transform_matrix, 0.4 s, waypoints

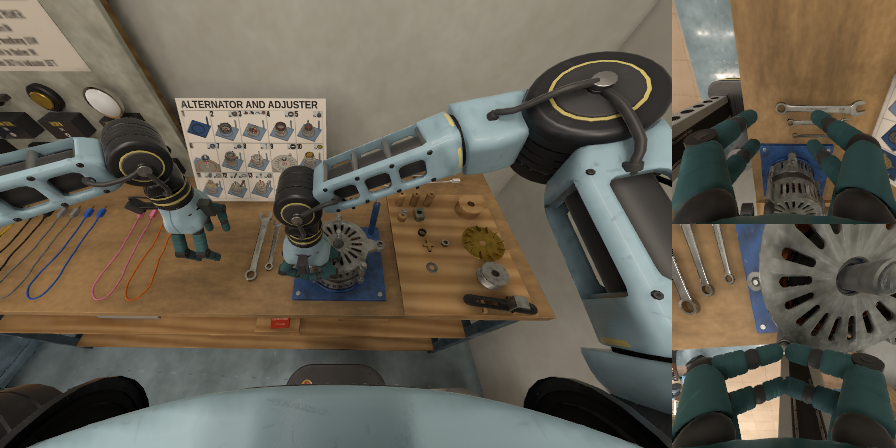R 330 54 112, -8 1 -100, -7 -100 0, 0, tips 19 -8 108, 19 9 108, -19 5 107, -19 -5 107. L 379 260 163, 0 0 -100, 100 0 0, 55, tips 19 35 132, 19 -36 131, -19 -35 131, -19 35 131. Base. Head 0 54. Camera 127 2 578, 58 0 -81, 0 -100 0
right matrix: 0.994 -0.074 -0.080 0.330 -0.073 -0.997 0.005 0.054 -0.081 0.001 -0.997 0.112; gripper: 0.000; thumb: 0.019 -0.008 0.108; index: 0.019 0.009 0.108; middle: -0.019 0.005 0.107; ring: -0.019 -0.005 0.107
left matrix: 0.004 1.000 0.005 0.379 1.000 -0.004 -0.001 0.260 -0.001 0.005 -1.000 0.163; gripper: 0.055; thumb: 0.019 0.035 0.132; index: 0.019 -0.036 0.131; middle: -0.019 -0.035 0.131; ring: -0.019 0.035 0.131
base: 0.000 0.000 0.000
head: 0.001 0.950

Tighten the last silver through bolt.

right matrix: 0.570 -0.820 -0.048 0.338 -0.817 -0.572 0.077 0.070 -0.090 -0.004 -0.996 0.111; thumb: 0.019 0.001 0.102; index: 0.019 -0.006 0.097; middle: -0.019 -0.006 0.098; ring: -0.019 0.006 0.098
left matrix: 0.004 1.000 0.005 0.379 1.000 -0.004 0.000 0.260 0.000 0.005 -1.000 0.164; thumb: 0.019 0.036 0.131; index: 0.019 -0.035 0.131; ring: -0.019 0.034 0.131
head: 0.000 0.950
